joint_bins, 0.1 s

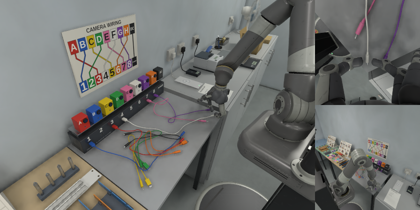R joints 49 26 40 140 -52 29 44, 402 -78 876, 2 -3 -100, 93 -38 3, 21, tips 0 -24 158, 30 124 158, 0 21 160, -30 124 157. Torso joints 773. Base. Camera 1 725 1558, 59 -54 -60, -67 -75 1

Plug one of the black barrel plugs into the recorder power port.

135 123 135 127 136 133 118 36 128 128 128 128 128 128 128 128 128 128 128 128 128 128 128 128
